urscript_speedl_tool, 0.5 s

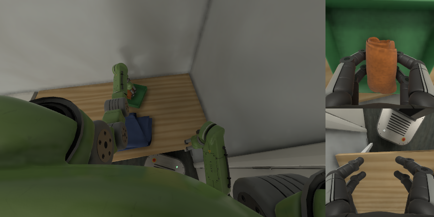R 190 667 119, 0 100 0, -99 0 -14, 66, tips 19 -41 147, 18 41 147, -18 41 147, -18 -41 146. L -272 747 552, 1 100 -1, -96 2 26, 24, tips 18 24 146, 18 -16 146, -18 -17 147, -18 18 147. Base. Camera 787, 0 88 48, 100 0 0

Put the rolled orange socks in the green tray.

speedl(in_tool([0.000, 0.000, 0.000, 0.00, 0.00, 0.00]), a=5) # right
rq_move(122) # right
set_thumb([0.000, 0.000, 0.000]) # right
set_index([0.000, 0.000, 0.000]) # right
set_middle([0.000, 0.000, 0.000]) # right
set_ring([0.000, 0.000, 0.000]) # right
speedl(in_tool([0.000, -0.005, 0.023, 0.18, -0.01, 0.00]), a=5) # left
rq_move(208) # left
set_thumb([0.000, 0.000, 0.000]) # left
set_index([0.000, 0.000, 0.000]) # left
set_middle([0.000, 0.000, 0.000]) # left
set_ring([0.000, 0.000, 0.000]) # left
set_base([0.000, 0.000, 0.000])
